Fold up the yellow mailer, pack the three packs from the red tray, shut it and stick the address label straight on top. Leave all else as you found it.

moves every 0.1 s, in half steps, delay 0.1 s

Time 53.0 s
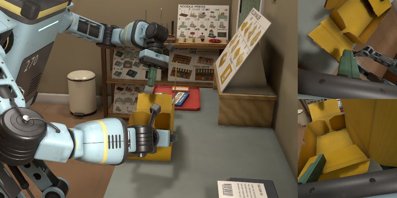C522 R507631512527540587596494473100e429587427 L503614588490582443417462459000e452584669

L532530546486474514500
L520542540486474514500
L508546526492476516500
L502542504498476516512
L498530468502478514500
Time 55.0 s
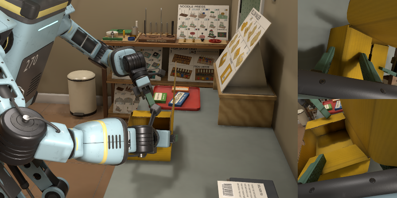C522 R507631512527540588596494474100e429587427 L507633561541574446492444417054e446603658

L508524500534496490500
L508526500536498494493
L508526502538500496496e536496458
L508526500538500498496
L508526504536500498496
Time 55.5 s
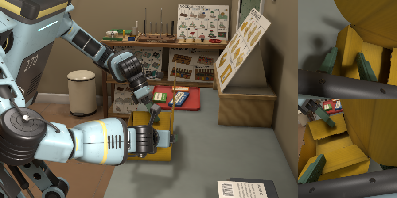C522 R507631512527540588596494473100e429587427 L509639560548585477491479403040e455605644

L506524506534500496489
L504522510528500498500
L504514514518500498465
L504510514
L502510512504502500500
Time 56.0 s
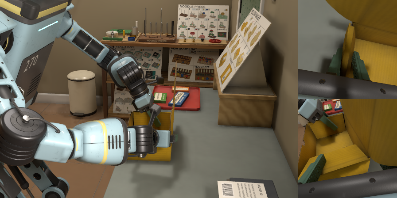C522 R507631512527540588596494473099e429587427 L510642562550586494491498400020e459605638

L500510508
L500506502
L500502502
L500498502
L500494500
L500490500
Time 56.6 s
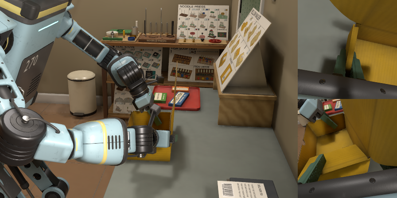C522 R507631512527540588596494473100e429587427 L510642564550586496491501400008e459604639

L500490498
hold
hold
hold
L498510498496502500509
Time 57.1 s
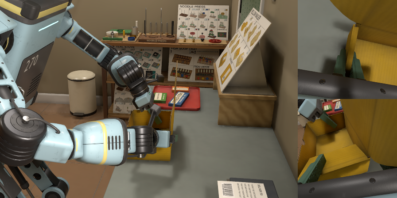C522 R507631512527540588596495473100e429588427 L510641564551586497491502400008e459604638

L498524500496502498500
L498530500496502494500
L498534502498502494509
L498534500e490506506
L498534502e494504504
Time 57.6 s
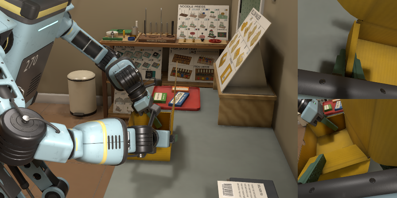C522 R507631513527540588596495473100e429587427 L510646564555584495491500400010e457606640

L498534502e492506504
L498536502
hold
L500534502
hold
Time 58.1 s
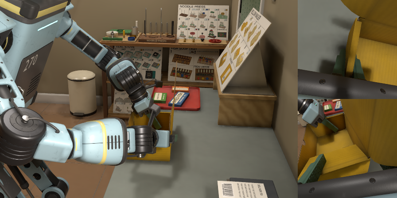C522 R507631512527540588596494473100e429588427 L510647564552585495491500400010e457606639

hold
hold
R504490480490488502500e516470492 L502522502500502494490
R504474462482480508500 L502512502
R503466446478480508500 L502510502500500494500
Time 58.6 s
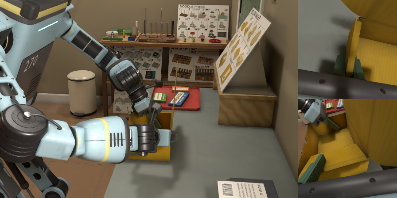C522 R507629510522543588597496478100e431586426 L510647564552585495491500400009e457606639

R497474440474482510500
R493484432474488508500
R491494422474492506500
R489502414472496504500e484460476
R487504418476504508470e482462478
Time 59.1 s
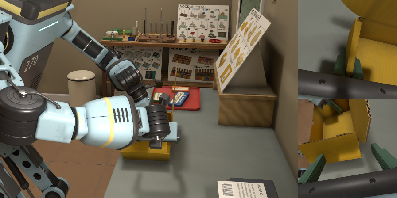C522 R505624492508564577600500490100e432573422 L510646564552585495490500400009e457606640

R491504448488530534500e490474486
R498502482501558560500e500482496
R500504500507570570500e506486500 L502510504
R504500500507572572500
R500502500507572574500
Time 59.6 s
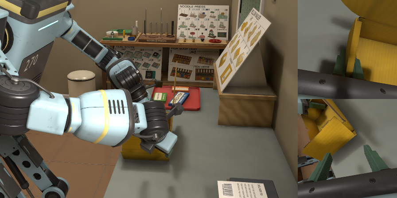C522 R503625483507570571577541451070e430566419 L510646564553585495490500400009e457605640

R500500500507572572500
R502500500507574572500e506482500
R500504502507570566500
R490522516504550532500
R478540532502532496500
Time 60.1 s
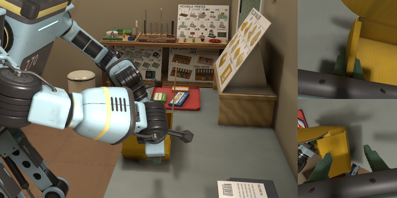C522 R503625483509571570497570429070e432562419 L510646564553585495490500400009e457606640

R480532546498524480500
R491512558498522478500e494486494
R501498556498518480500
R503496548498514484500
R504496540498512488500
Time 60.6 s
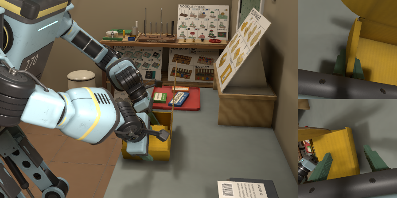C522 R500630497534568564493570429070e428560416 L510646564553585495490500400009e457606640

R502498536498510490500
R502500532496508492500
R502502528492506494500
R504502524492506494500
R506502522492506494492
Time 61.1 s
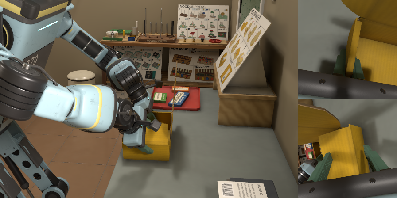C522 R500630506545568559493568427070e433559419 L510646564553585495490500400009e457606640

R506510524484506494500
R508522528474506494488
R510526522468508494500
R510524512466508494494
R508522504466504496500
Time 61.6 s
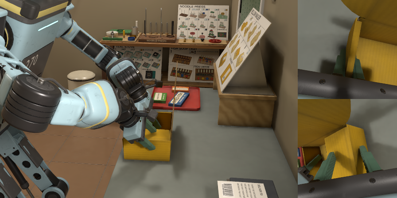C522 R502634511552576539491551414049e439568425 L510647564552585496491500400009e457606639

R506524502466500500494
R506526500466500504500
R506528502466500504496
R506528498464500504500e545494550
R506530498466500504490e543494552
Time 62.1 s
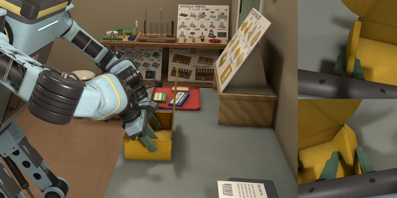C522 R504640511552585509490517402039e451568438 L510647564552585496491500400009e457606639

R506526492472500504500
R502520494480498504470
R500514488488498504500
R498514488
R498514486496500502500
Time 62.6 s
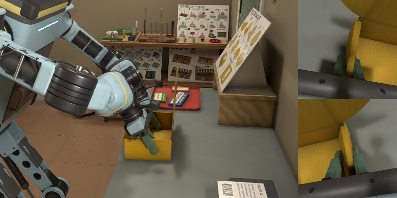C522 R504642510551586497490502401022e455567444 L510647564552585496492500400009e457606639

R498512488
R500510492
R500506500
R500500500
R500496500
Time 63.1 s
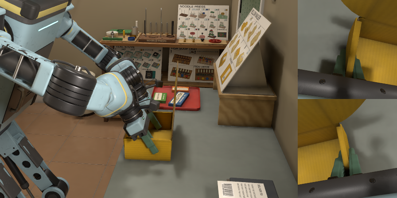C522 R504642508551586495490501401009e455567443 L510647564552585496492500400009e457606640

R500496500
R500498500
hold
hold
R502514500502498502509
R502528500500498498500
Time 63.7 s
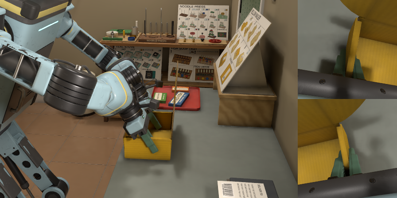C522 R504641508551586494490500401009e455567443 L510647564552585495491500400009e457606640

R500532500500500496509
R498536500500500494500
R498532500500500496509e500516506
R496532502
R498532500
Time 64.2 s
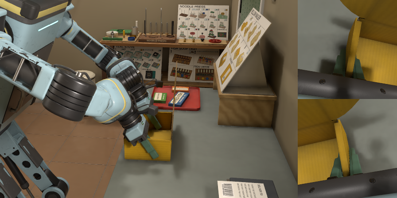C522 R504646508553584495490500401010e454570444 L510647564552585496491500400009e457606639

R498534500
R498534500
hold
hold
R500532500
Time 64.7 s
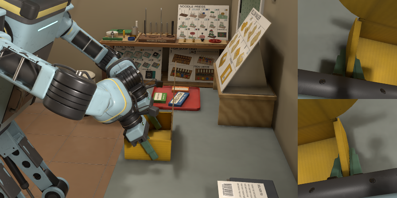C522 R504647508552585495490500401010e455570444 L510647564552585496491500400009e457606639

R500528500498500494516 L500508498498502494517
R500510500498500496500 L500506498
R498486500500500498500 L500506500
R492454500500500498500e500472490 L500512502
R482426500500500502500e500452486 L500520502
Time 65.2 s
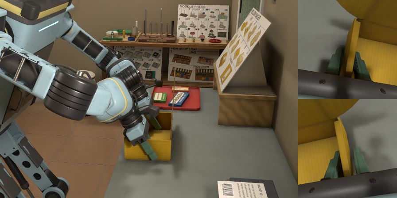C522 R504646508550586496490501400026e454569443 L510646564553585494490499400026e457606640

R476420500e498452484 L500528502
R478426496e494458482 L498534502
R478444476 L498536504
R478460456 L500530504
R475472446 L500512504504498498500
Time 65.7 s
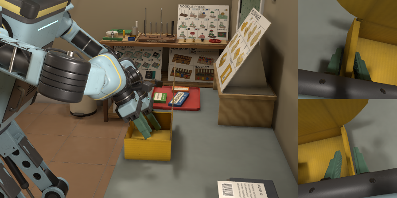C522 R497626506550586496490501400026e452558437 L510647564553585493490498401026e457605640

R477470444 L500488506504498498500
R477470446 L492454504502500500500
R473470446e452474457 L484428506500500502500e518478504
R473470446 L476420504e522474504
R475472448 L478424508500496502500
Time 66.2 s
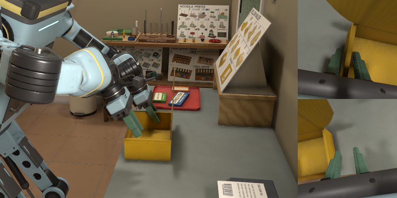C522 R491618491550586496490501400026e439552423 L508638564550587495490499400026e459603640

R486484468 L488446534498484506500
L501472560496472510500
L513488574494466512500
L519494572492466514500
L523504568492466514500
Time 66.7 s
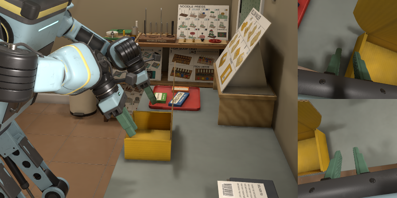C522 R487614485550586496491501400026e432550418 L506625575545589500508496400026e459600645

L529508566494466512540e488490530
L533512566494468512540e490488528
L533512566492468512540
L531514564492466512500
L533512562494466512500
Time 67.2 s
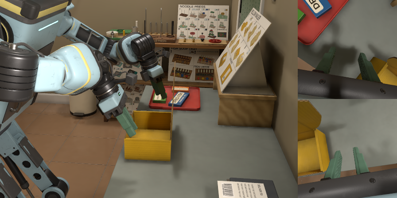C522 R488614485550587496490501400026e432549418 L513626594533594505540491409057e456597654

L533512564494466514500
L533512564492466512500
L531512564492466512500
L531512562494468512500
L533510562494468512500
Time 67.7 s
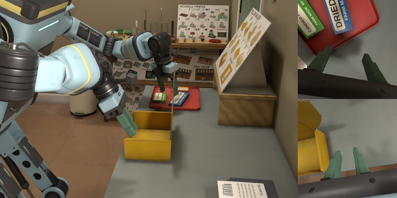C522 R487614485550587496490501400026e432549418 L522630613517598506570492429068e455596657

L533510562492466512500
L533510564492466512500e510484504
L531510562494468512500
L533510562494468512500
L531510556494468510500
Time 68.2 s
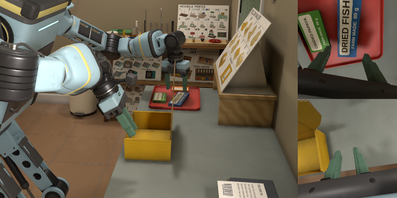C522 R487614485550587496490501400026e432550418 L530632629505600503588497452068e457593657

L518506534496480506500
hold
hold
hold
hold
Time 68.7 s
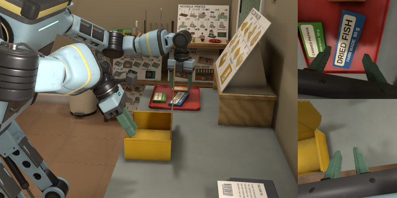C522 R487614485550587496490501400026e432550418 L534634637500600499594500467068e460590655

hold
L498534500
L496566500
L496568500500498500500
L500548500
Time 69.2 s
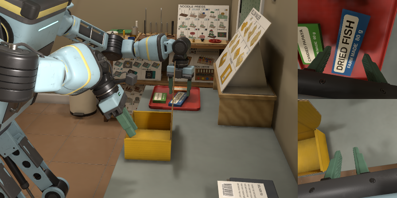C522 R487614485550587496490501400026e432550418 L533643637499600500594501467068e459593654

L500526498
hold
hold
L500500502500500500497
L500500502
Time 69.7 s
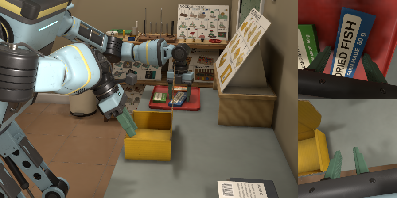C522 R487614485550587496490501400026e432550418 L533648637500600500594500467068e458595653

L500500500500500500497
hold
L500498500500500500497
hold
L500500500500500500497
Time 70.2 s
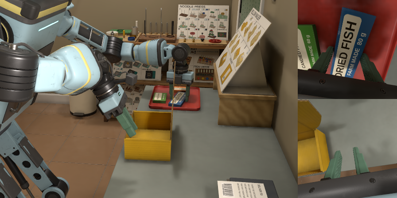C522 R487614485550587496490501400026e432550418 L533647637500600500594500467059e458595653

hold
L500500500500500500497
L500500500
L500500500500500500497
hold
L500496500
L500480500
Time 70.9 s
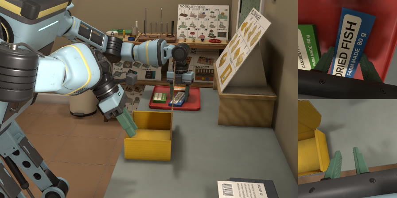C522 R488614485550587496490501400026e432550418 L533647637500600500594500467055e458595653

L500460500
L500450500
L500452500
L500470500
hold
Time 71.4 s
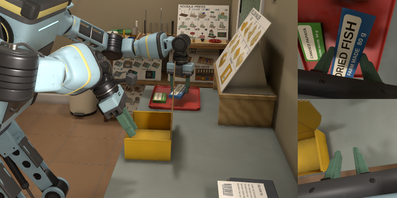C522 R488614485550587496490501400026e432550418 L533637637500600500594500467055e459592655

hold
R510494502498486500500 L478466480500498500500e492496514
R518490504498474500500 L456434456500494500500e488488526
R520488504500470502500 L445440437500492500500e492480528
R520490506500468502500 L445462421500492500500e500476522
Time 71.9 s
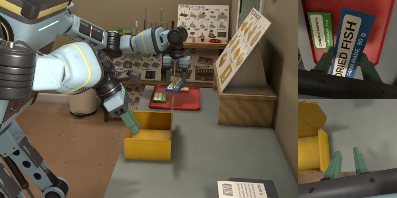C522 R490612485550587501503500400026e431548417 L527628631500600500595500470055e458591658

R522490506500468500500 L447482413500494502500e506476512
R522490506500468500519 L447494407500494502500e514476502
R520488504500468500500 L447498405498492502500e518480494
R520488504500468500500 L447500403498492502500e520494480
R520490506500468502500 L449498405498492500500e524496470
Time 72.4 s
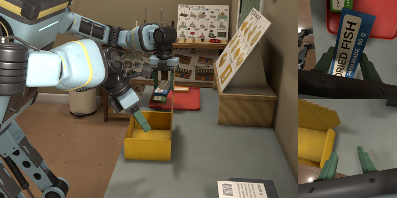C522 R496609487547587516533500406045e429546416 L514624606500600500597500477055e460585660

R520490506498466502500 L451498405500492500500e526502460
R520490506498468500500 L457498402500494502500e527512446
R518490506500468500500 L465500398498494502500e527518432
R518488504500468500500 L475500396498492500500e529518422
R520488504500468500500 L485498396500492500500e529512414
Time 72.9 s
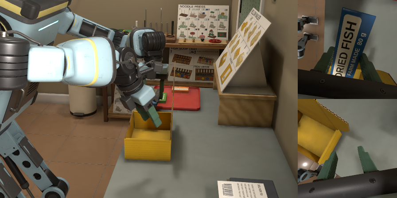C522 R501606488539587529560499420045e430544416 L503624579500600500599500483055e467587647

R520490506500468502500 L489498394500494500500
R518488506500468500500 L491498394500494500500
R516492504498468500500 L487500394500492500500
R518490502498468500500 L489502398
R518490504500468502500 L491526412498496500500e501502424
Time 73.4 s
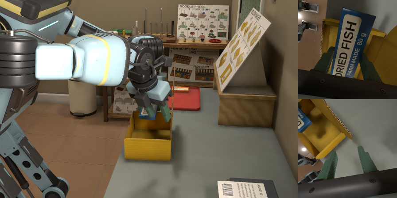C522 R507603489528588539582499442045e433544419 L500624549499600500600501490055e474589622

R518490504500468502500 L493556432e493512446
R518490506500468500500 L496580464
R518490504500468500500 L498590490
R518488504498468500500 L502576502
R518488504498468500500 L500556502500500498510
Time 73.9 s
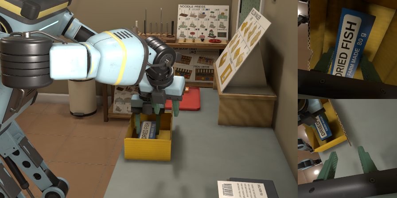C522 R512601490515588546595500470045e439545423 L499642537499600500600501492055e471594608

R518490502500468500500e528498526 L498530500
R516492502500470500500 L500502500e494508500
R510494502500482500500 L500462506e504494506
L500428514e516480514
L504408518
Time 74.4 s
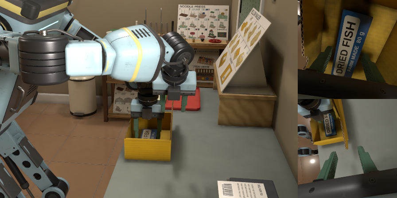C522 R515598491503588548600500493045e446546429 L499641538500600500600500492065e470597609

L502414524500504500500
L502434544500516500500
L503458570502530502500e517466568
L503478586502536502500e515458590
L503490592500538500540e507454600
